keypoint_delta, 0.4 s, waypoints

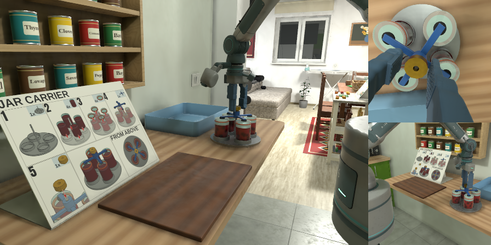R 201 221 1100, 0 100 0, -81 0 -58, 43. Base. Camera 361, 0 25 97, 100 0 0

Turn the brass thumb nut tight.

R515500493453501525550499473 B500500500
